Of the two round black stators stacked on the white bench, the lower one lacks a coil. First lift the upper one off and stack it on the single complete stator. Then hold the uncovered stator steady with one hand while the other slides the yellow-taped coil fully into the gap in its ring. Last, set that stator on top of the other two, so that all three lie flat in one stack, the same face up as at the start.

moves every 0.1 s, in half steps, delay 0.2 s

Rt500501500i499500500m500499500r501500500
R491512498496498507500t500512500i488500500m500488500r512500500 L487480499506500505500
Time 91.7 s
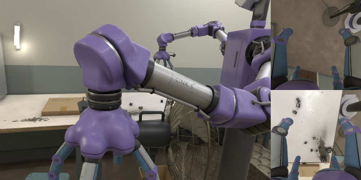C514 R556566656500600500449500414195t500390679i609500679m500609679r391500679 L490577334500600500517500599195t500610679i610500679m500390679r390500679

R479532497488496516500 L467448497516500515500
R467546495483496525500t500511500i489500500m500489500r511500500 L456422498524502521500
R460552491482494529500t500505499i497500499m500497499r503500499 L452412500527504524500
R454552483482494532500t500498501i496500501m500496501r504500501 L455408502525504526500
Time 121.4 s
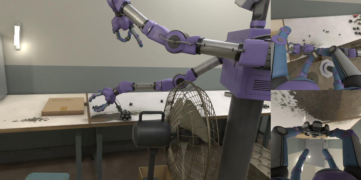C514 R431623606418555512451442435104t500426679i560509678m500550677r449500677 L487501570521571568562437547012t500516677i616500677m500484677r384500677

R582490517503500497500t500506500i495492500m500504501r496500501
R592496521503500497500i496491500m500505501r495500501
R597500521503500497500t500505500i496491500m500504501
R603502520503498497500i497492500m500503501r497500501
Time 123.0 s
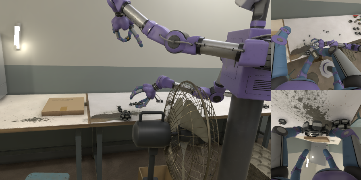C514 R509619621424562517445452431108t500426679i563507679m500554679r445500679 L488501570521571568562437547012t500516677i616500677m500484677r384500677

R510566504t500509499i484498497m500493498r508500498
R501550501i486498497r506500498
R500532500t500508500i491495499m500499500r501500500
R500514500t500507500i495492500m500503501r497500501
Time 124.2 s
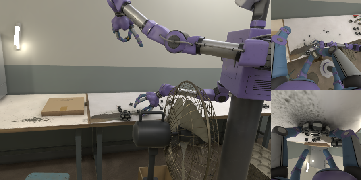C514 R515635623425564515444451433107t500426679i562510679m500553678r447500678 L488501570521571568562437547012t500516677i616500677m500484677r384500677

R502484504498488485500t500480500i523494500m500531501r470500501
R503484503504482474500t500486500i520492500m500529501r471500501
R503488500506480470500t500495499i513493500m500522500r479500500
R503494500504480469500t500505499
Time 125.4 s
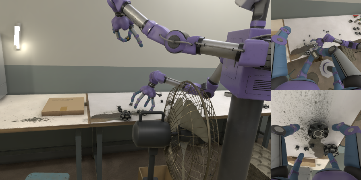C514 R518632624463593498453480414149t500416679i585500679m500584679r416500679 L488501570521571568562437547012t500516677i616500677m500484677r384500677

R503504500507480468500
R503506500506480470500
R501506499506480470500
R501506499507484474500
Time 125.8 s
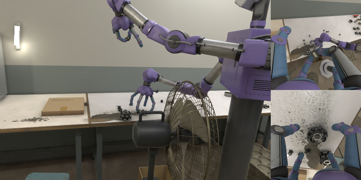C514 R519633623485599498464493407149t500416679i585500679m500584679r415500679 L488501570521571568562437547012t500516677i616500677m500484677r384500677

R501502499505492486500
Lt501474481m498534475
R500500500
hold
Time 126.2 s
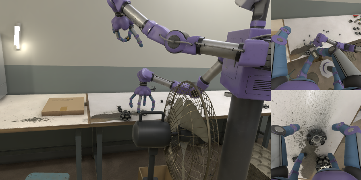C514 R520634623500600500472500404149t500416679i585500679m500584679r415500679 L488501570521571568562437547012t500516677i616500677m500484677r384500677

R500504500t500510500i491500500m500491500r509500500
R503512500500498500500t500512500i489500500m500488500r512500500
R504520498i489500500m500488500r512500500
R504524498500496500500t500506500i489500500m500488500r512500500
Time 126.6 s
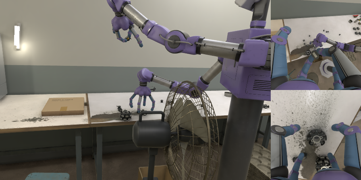C514 R520634623500600500472500404141t500420679i581500679m500581679r419500679 L488501570521571568562437547012t500515676i616500677m499484677r384500677

R506526500i488500500m500488500r512500500
R506526500500498500500t500503500i488500500m500488500r512500500
R503524500500498500500t500511500i488500500m500488500r512500500
R500520500t500512500i488500500m500488500r512500500
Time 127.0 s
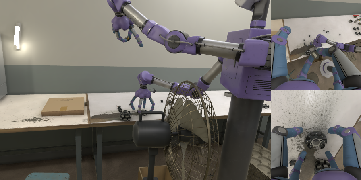C514 R521640623500600500475500403118t500429679i567500679m500566679r434500679 L488501570521571568562437547012t500515676i616500677m499484677r384500677

R500516500t500512500i487500500m500488500r512500500
R500510500t500512500i487500500m500488500r512500500
R500506500t500512500i487500500m500488500r512500500
Rt500512500i499500500m500501500r499500500
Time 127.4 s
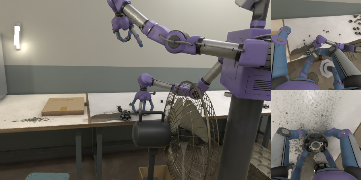C514 R521644623500600500475500403092t500442679i553500679m500553679r447500679 L488501570521571568562437547012t500515676i616500677m499484677r384500677

Rt500503499i492501498m500494498r507501498
Rt500514495i475500491m500476491r525501491
Rt500524490i459499482m500458482r541500482
Rt500530487i453500477m500453477r547500477 Lt500475483m500535474
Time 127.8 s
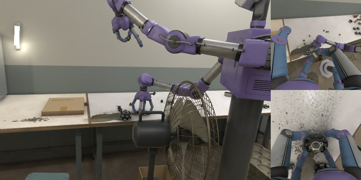C514 R521644623500600500475500403084t500448679i551500680m500552679r448500680 L488501570521571568562437547012t500515676i616500677m499484677r384500677

Rm500454478
hold
Rr545500478
R500492500
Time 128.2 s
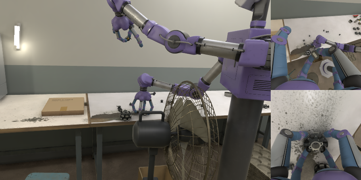C514 R521644623500600500475500403081t500450678i550500679m500550679r450500679 L488501570521571568562437547012t500515677i616500677m499484677r384500677

R500470500
R500442500499500504500
R500414500495500509500
R498398496491500510500
R494390489487500515500
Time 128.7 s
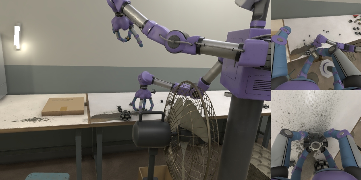C514 R521638623499600500475500403081t500450678i550500679m500550679r450500679 L488501570521571568562437547012t500515677i616500677m499484677r384500677

R489390479485500516500
R483392471484500518500
R478394464484500518500
R478396461484500518500
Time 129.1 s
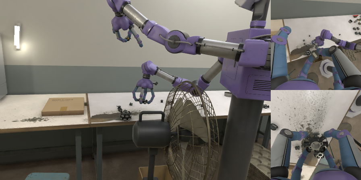C514 R520616620488599492476490404081t500450678i550500679m500550679r450500679 L488501570521571568562437547012t500515677i616500677m499484677r384500677

R478398461484500518500
R478398461484500518500i454501478r545501479
R480398460484500518500
R478398461485500519500
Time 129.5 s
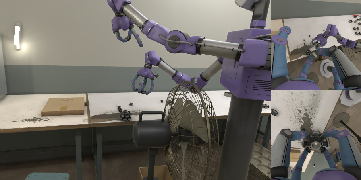C514 R515594612475595482478476405081t500450678i550500679m500550679r450500679 L488501570521571568562437547012t500515677i616500677m499484677r384500677

R478398461485498519500
R480398460484498518500 Lm501535474
R478400461484500518500
R478400461485500519500
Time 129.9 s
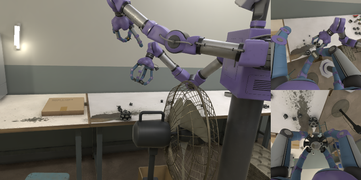C514 R510573604463588472482464409081t500450678i550500679m500550679r450500679 L488501570521571568562437547012t500515677i616500677m499484677r384500677

R478400461485500519500
R478400459484500521500
R477402457483500519500
R472406453485500519500
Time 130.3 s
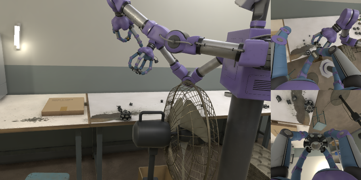C514 R505551595452579463488452413081t500450678i550500679m500550679r450500679 L488501570521571568562437547012t500515677i616500677m500484677r384500677

R468410449487500518500
R465412444489500515500
R466418445492500509500
R469428448496500504500
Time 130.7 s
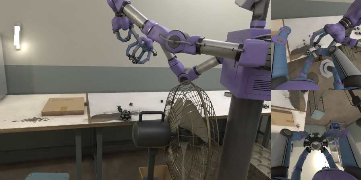C514 R499531585442568455495442419081t500450678i550500679m500550679r450500679 L488501570521571568562437547012t500515677i616500677m500484677r384500677

R472444459
R480458471
R489474482
R497488492i454502478r545502479
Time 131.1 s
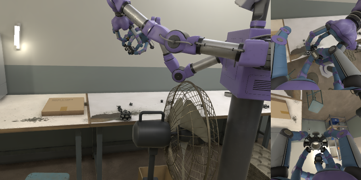C514 R492515574439564453497439421081t500450678i550500679m500550679r450500679 L488501570521571568562437547012t500515677i616500677m500484677r384500677

hold
R500500500499500501500
hold
hold
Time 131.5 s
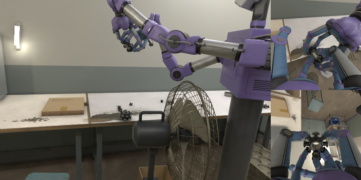C514 R491512572439564453497439421081t500450678i550500679m500550679r450500679 L488501570521571568562437547012t500515677i616500677m500484677r384500677

L497506503506512505500
L493510505512522511500
L493508502510518509500
L494504497506508505500
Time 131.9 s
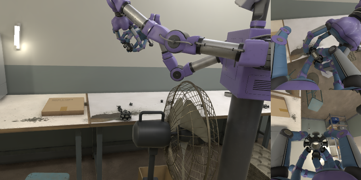C514 R491512572439563453497438421081t500450678i550500679m500550679r450500679 L487501571522570568564437544012t500515677i616500677m500484677r384500677

L497504497501502501500
L498504496
L503502494
L504502493
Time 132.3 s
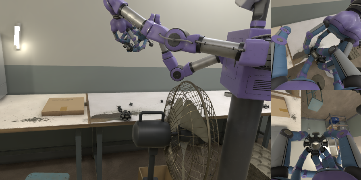C514 R491512572439563453497438421081t500450678i550500679m500550679r450500679 L486503571525568569570438535012t500515677i616500677m500484677r384500677

L504500493499498499500
L505500494494494497500
L504500496493490496500
L500498497490488496500
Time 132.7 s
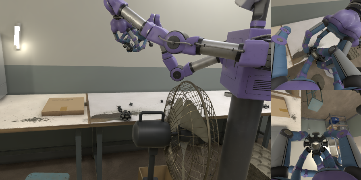C514 R490512571439563453498438421081t500450678i550500679m500550679r450500679 L487503569524568569570438536012t500515677i616500677m500484677r384500677

L496500499488488495500
L494500500491490495500
L493502502
L493504502500500500500
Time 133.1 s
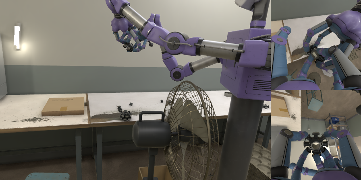C514 R491512571439563453498439421081t500450678i550500679m501550679r450501679 L487504569521572567565439546012t500515677i616500677m501484677r384500677

hold
Lm499536473
Ri454503477m499455478
hold
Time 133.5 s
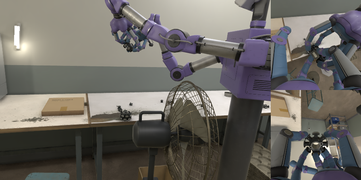C514 R490512572439563453497438421081t500450678i550500679m500550679r450500679 L486504569521572566563439547012t500515677i616500677m500484677r384500677

L500500500
L496504496
L491508495
R501498501 L488510492506502500500
R503496503 L490510491508506500500
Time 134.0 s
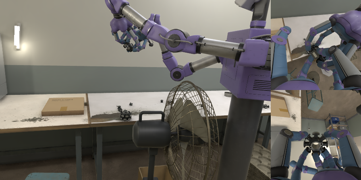C514 R491512572439563453497438421081t500450678i550501679m500550679r450500679 L485504569521572566563439547012t500515677i616500677m500484677r384500677

R506494503 L491512489510508498500
R510492504 L489514488511508497500
R513490504i455502478m500454478r546503478 L489516485511508497500m501534475
R514490505 L489518482510506498500
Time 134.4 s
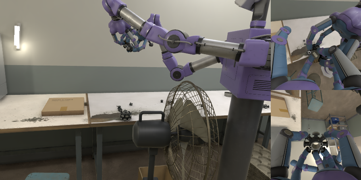C514 R491512572439564453497439421081t500450678i550501679m500550679r450500679 L484506568524568569564436541012t500517678i616500677m499485677r384500677

L491516483506504500500m503530477
R510488507i455498478r546500477 Lt500470480m502532474
hold
hold
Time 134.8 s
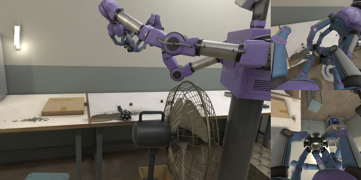C514 R492513571440564453497439421081t500451678i550502679m499551679r449501679 L484507567529562573565431532012t500520679i616500677m498488675r384500677

R510486507 L488512486496498499500
L488514486497496497500
hold
hold
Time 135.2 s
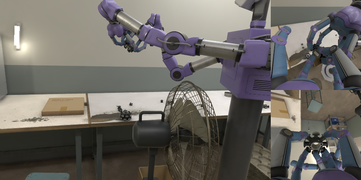C514 R492512571440565453497439421081t500450678i549501679m499551679r449500679 L484507567530561573564431532012t500521679i616500677m498489675r384500677

hold
R505488507 L491506492490496502500
R499488507 L493502496485492505500
R499490507 L497496500483490507500
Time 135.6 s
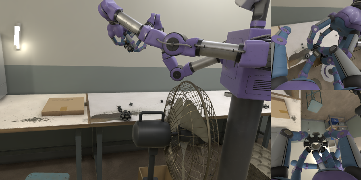C514 R492513571440565453497439421081t500450678i549501679m499551679r449500679 L484507567529561573564430533012t500521680i616500677m498490675r384500677

R499494504 L500496503485490505500
L501498501488492505500
R501498501 L501498501489494503500
R500498500 L503500503t500471481m500533473
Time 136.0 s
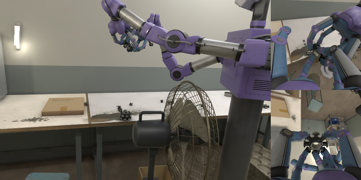C514 R491512572440564452497439421081t500450678i550501679m499550679r449500679 L484506568523569568563436544012t500519679i616500677m499488676r384500677

L503498503
R500498500i455500478m500455478r545500478
hold
Lt500473482m500534472
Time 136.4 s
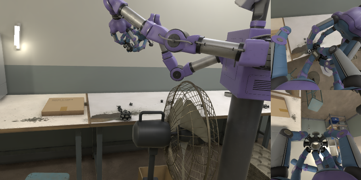C514 R491512572439563453497438421081t500450678i550500679m500550679r450500679 L484506568521572566563438547012t500518679i616500677m499487676r384500677

hold
hold
L500502500506504497500
R501500499 L500504497511508494500
R504498498 L497508494512508495500m500535471
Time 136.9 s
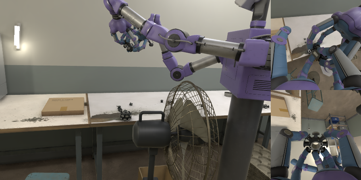C514 R491512572439563453498438421081t500450678i550500679m500550679r450500679 L484506568521572566563438547012t500518679i616500677m499487676r384500677

R507496501 L497510492510506498500
R510494501 L495512490507506498500
R511494502 L494516486508506497500
R514490502 L492518485508504497500
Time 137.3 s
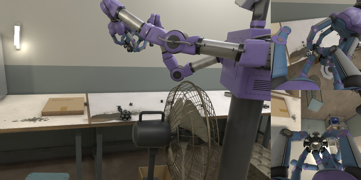C514 R491512572439563453497438421081t500450678i550500679m500550679r450500679 L484506568527565571564433538012t500519679i616500677m499488675r384500677

R514488505 L491518483507504498500m501532473
Lt500469480
R510488507 L491514486t500467478m502528476
R510488507
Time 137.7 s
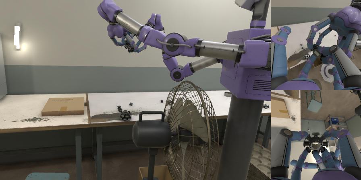C514 R493513571440564453497439421081t500450678i550500679m499550679r449500679 L485507567531560574564429530011t500522680i616500677m498491674r384500677

hold
hold
R510486507 L489512488499500501500
L491514486501502501500
R510486507
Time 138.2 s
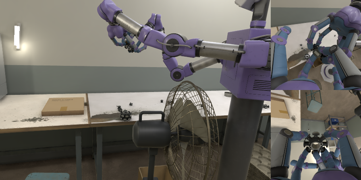C514 R493513571440565453497439421081t500450678i550501679m499550679r449500679 L485508567532559574564429530011t500522680i616500677m498491674r384500677

hold
hold
R512484508 L488514486
L486516485497500500500
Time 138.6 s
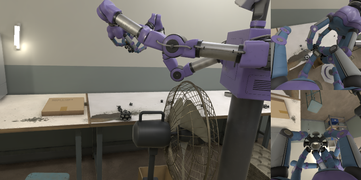C514 R493513571440565453497439421081t500450678i550501679m499550679r449500679 L485508567533558575564428527011t500522680i616500677m498491674r384500677

R512484508
L489514485
hold
hold
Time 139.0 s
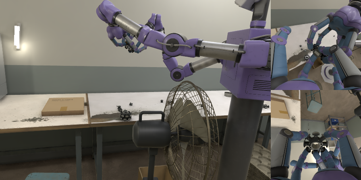C514 R493513571440565453496439421081t500450678i549501679m499550679r449500679 L485508567534557575564428527011t500523680i616500677m497492673r384500677

R513484509 L488516484499500501500
R515484508 L488516484501502501500
hold
hold
